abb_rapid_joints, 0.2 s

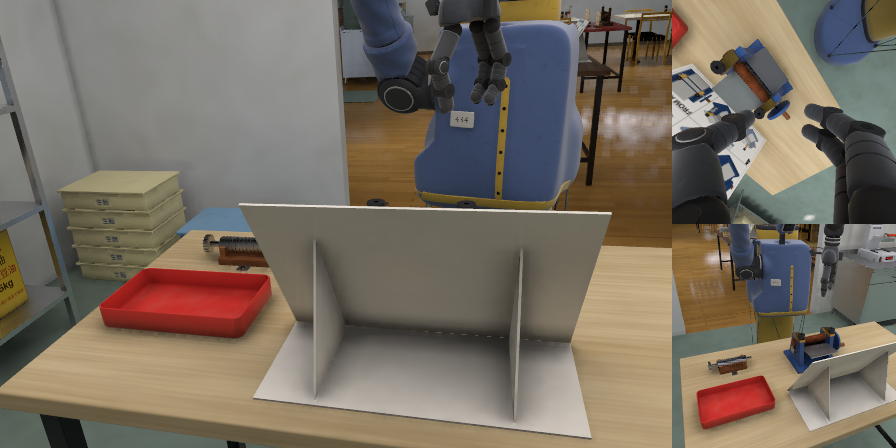R joints 150 8 -122 98 -59 56 28, 654 84 326, 0 1 -100, -88 47 1, 64, tips 0 -50 177, 15 36 178, -15 36 178. Torso joints 449. Camera 1589 312 492, -82 -43 -38, -44 89 -7
MoveAbsJ [150.4,7.7,-121.6,98.1,-59.0,56.1,27.6], vmax, fine, tool0;
g_MoveTo 63.9;
Set_thumb [0.0,-50.4,176.7];
Set_index [15.2,36.0,178.1];
Set_middle [-15.2,36.0,178.1];
Set_torso [448.7];

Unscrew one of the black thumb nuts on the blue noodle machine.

MoveAbsJ [150.2,9.0,-124.3,96.6,-61.2,55.8,14.5], vmax, fine, tool0;
g_MoveTo 49.3;
Set_thumb [0.0,-38.2,176.7];
Set_index [15.2,32.0,178.1];
Set_middle [-15.2,32.0,178.1];
